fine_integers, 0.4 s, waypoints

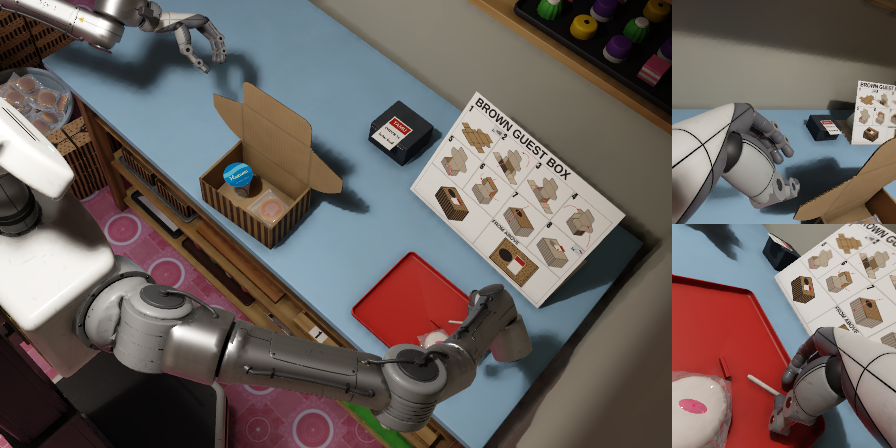R 655 -541 819, 2 3 -100, 79 61 3, 7, tips 17 34 122, 18 68 124, 7 47 80, -11 43 72. L 622 240 1064, 0 -71 -71, -100 0 1, 27, tips 15 -29 134, 25 -72 135, 6 -73 135, -11 -73 131. Base. Camera -54 -621 2213, 42 29 -86, 67 -74 8
65483,-54074,81871,13801,28128,506,703,1697,3404,12203,1810,6769,12405,693,4686,8032,-1081,4346,7158,62216,24028,106356,17613,-17546,7215,2703,1506,-2923,13409,2526,-7222,13530,638,-7270,13542,-1083,-7306,13134,0,0,0

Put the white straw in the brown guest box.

65483,-54074,80471,13792,28098,498,663,1653,3395,12205,1773,6769,12400,688,4688,8044,-1081,4342,7131,62166,24098,106396,17594,-17533,7235,2763,1445,-2906,13383,2492,-7281,13520,637,-7195,13499,-1084,-7303,13137,-3,-9,-2
